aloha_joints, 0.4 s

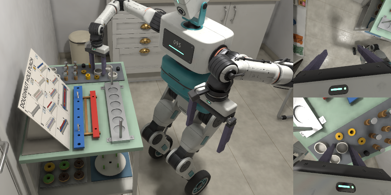R joints 121 86 -128 121 -92 83 8, 346 -398 33, 0 0 -100, 44 -90 0, 62. L joints 148 59 -130 80 114 -108 14, 430 449 300, 0 0 -100, 0 -100 0, 128. Torso joints 298. Base. Camera 998 816 972, -50 -59 -64, -79 61 6
[2.590, 1.037, -2.267, 1.390, 1.989, -1.876, 0.243, 1.00, 2.107, 1.493, -2.237, 2.105, -1.601, 1.442, 0.147, 0.48, 0.298, 0.000, 0.000, 0.000]

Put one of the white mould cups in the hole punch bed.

[2.591, 1.037, -2.267, 1.390, 1.989, -1.877, 0.243, 1.00, 2.100, 1.504, -2.239, 2.111, -1.612, 1.429, 0.145, 0.37, 0.298, 0.000, 0.000, 0.000]
